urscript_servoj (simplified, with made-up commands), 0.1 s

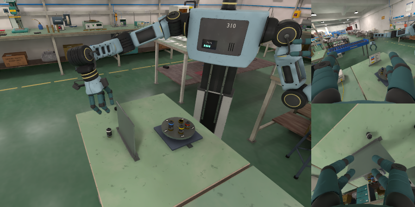R joints 58 49 -50 71 -99 102 -7, 514 -340 201, -16 22 -96, -92 -39 6, 39, tips 18 -28 131, 19 28 131, -19 28 131, -19 -28 131. L joints -1 22 61 135 -57 99 -128, 310 289 476, 49 -87 -7, -87 -48 -16, 112, tips 19 66 131, 19 -66 131, -19 -66 131, -19 66 131. Torso joints 795. Base. Camera 975 134 596, -76 -40 -51, -47 88 2
right: servoj([1.0059, 0.8631, -0.8727, 1.2347, -1.7357, 1.7737, -0.1272])
right: rq_move(166)
right: set_thumb([0.018, -0.028, 0.131])
right: set_index([0.019, 0.028, 0.131])
right: set_middle([-0.019, 0.028, 0.131])
right: set_ring([-0.019, -0.028, 0.131])
left: servoj([-0.0208, 0.3835, 1.0640, 2.3504, -1.0013, 1.7267, -2.2288])
left: rq_move(0)
left: set_thumb([0.019, 0.066, 0.131])
left: set_index([0.019, -0.066, 0.131])
left: set_middle([-0.019, -0.066, 0.131])
left: set_ring([-0.019, 0.066, 0.131])
set_torso([0.795])
set_base([0.000, 0.000, 0.0000])

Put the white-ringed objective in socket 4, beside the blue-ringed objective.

right: servoj([0.9743, 0.8247, -0.9390, 1.0771, -1.7600, 1.7379, -0.5824])
right: rq_move(165)
right: set_middle([-0.019, 0.027, 0.131])
left: servoj([-0.0208, 0.3832, 1.0650, 2.3508, -0.9994, 1.7274, -2.2284])
set_base([0.000, 0.000, -0.0001])
